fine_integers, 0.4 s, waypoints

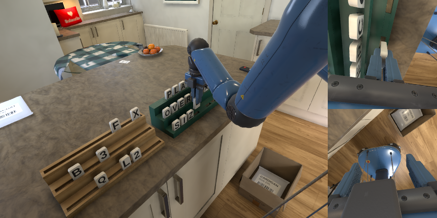R 446 -121 115, 4 1 -100, 0 -100 -1, 94. L 538 191 102, 0 0 -100, -90 -44 0, 11. Base. Camera -85 509 549, 79 -21 -57, -31 -95 -8
44604,-12056,11539,-31284,0,-676,9400,53760,19084,10202,-26612,16641,33,1075,0,0,0

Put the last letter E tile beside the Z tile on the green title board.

44590,-12042,11549,-31287,-1,-683,9400,53802,19108,6537,-26601,16639,-9,0,-3,-1,2
